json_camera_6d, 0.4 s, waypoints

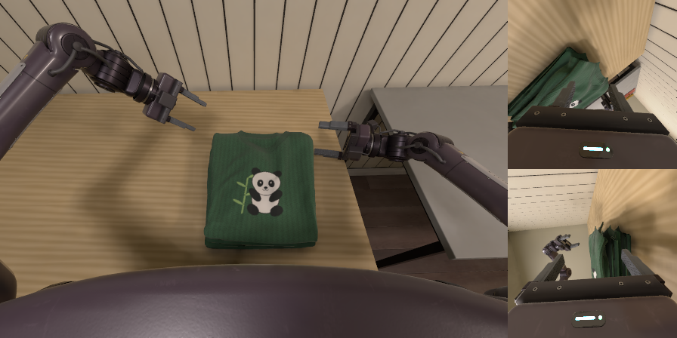R 200 -88 639, -96 -14 25, 13 55 83, 110. L -161 -149 593, 68 27 69, 44 -89 -9, 64. Base. Head 0 58. Camera 606, 0 -53 -85
{"right": {"position": [0.200, -0.088, 0.639], "rotation": [0.255, -0.825, 0.505, 0.131, 0.547, 0.827], "gripper": 0.110}, "left": {"position": [-0.161, -0.149, 0.593], "rotation": [-0.590, -0.362, 0.722, 0.442, -0.893, -0.086], "gripper": 0.064}, "base": [0.000, 0.000, 0.000], "head": [-0.003, 1.012]}

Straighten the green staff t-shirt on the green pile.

{"right": {"position": [0.197, -0.089, 0.639], "rotation": [0.255, -0.825, 0.505, 0.132, 0.547, 0.827], "gripper": 0.110}, "left": {"position": [-0.151, -0.154, 0.596], "rotation": [-0.743, -0.251, 0.620, 0.412, -0.902, 0.129], "gripper": 0.058}, "base": [0.000, 0.000, 0.000], "head": [-0.005, 1.011]}
